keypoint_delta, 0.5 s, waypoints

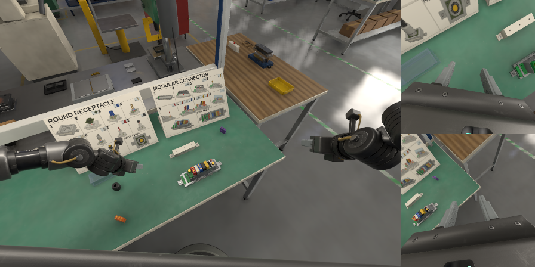R 378 487 340, 3 79 61, 100 0 -5, 50. L -299 707 375, 11 90 42, 97 0 -25, 60. Base. Head 2 52. Camera 828, 0 79 62, 100 0 0

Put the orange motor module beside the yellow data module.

R500500500 L464527312500500502500500502 E503500
